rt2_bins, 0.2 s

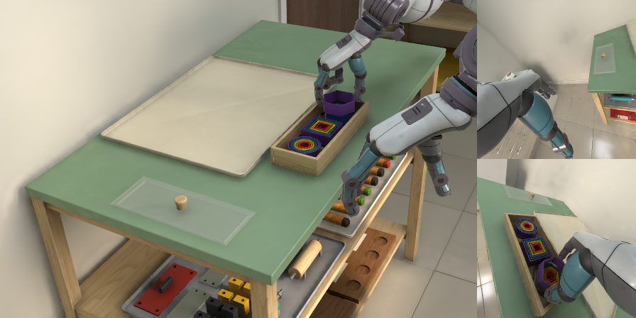R 612 -198 75, 0 1 -100, 94 34 0, 47, tips 22 12 154, 22 103 155, 9 56 79. L 468 442 257, 0 0 -100, -94 -35 0, 119, tips 22 14 152, 30 -130 154, 6 -130 154. Base. Camera 492 1254 843, 22 -81 -54, -97 -22 -6

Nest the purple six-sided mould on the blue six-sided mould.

0 128 128 125 128 128 128 186 128 128 128 128 128 128 128 128 128 128 128 128 128 128 128 0 128 128 128 128 128 128 128 128 128 128 128 128
